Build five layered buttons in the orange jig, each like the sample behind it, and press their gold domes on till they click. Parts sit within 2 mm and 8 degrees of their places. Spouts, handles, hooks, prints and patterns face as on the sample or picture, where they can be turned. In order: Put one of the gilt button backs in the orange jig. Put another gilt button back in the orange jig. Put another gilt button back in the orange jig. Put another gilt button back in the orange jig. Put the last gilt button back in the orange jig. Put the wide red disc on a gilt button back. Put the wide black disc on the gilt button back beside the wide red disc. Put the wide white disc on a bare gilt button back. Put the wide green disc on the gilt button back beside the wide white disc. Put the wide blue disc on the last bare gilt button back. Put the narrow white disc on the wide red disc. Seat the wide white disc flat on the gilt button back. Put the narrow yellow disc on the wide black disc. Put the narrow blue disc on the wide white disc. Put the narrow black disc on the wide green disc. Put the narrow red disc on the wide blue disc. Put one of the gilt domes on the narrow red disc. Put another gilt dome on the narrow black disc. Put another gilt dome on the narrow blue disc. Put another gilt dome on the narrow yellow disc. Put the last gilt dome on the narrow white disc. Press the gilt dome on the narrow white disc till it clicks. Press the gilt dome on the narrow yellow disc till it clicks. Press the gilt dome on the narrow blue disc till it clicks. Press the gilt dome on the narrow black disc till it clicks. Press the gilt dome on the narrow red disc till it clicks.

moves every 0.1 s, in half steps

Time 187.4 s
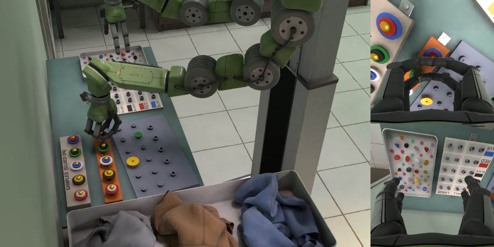C541 R439758666500600500538500408126t518426647i518574647m482574647r482426647e510718650 L435791572497600501565502576000t518506626i518495626m482495629r482505630e513725561

Lt500488495i500519490
Lr500479485
hold
L513534493i500519491
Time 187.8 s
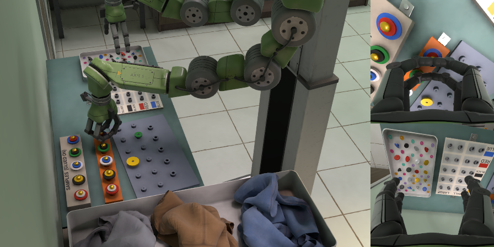C541 R439758666500600500538500408126t518426647i518574647m482574647r482426647e510718650 L435791572496600501565502576000t518506626i518495626m482495630r482505630e514725561

L508508496t500496499i500510496m500511491r500489491e493500502
L504476498t500510505i500492503m500492499r500508499e489488504
L504446501t500517502i500479504m500480501r500520500e495482503
L510418503t500519503i500478504m500479503r500521502
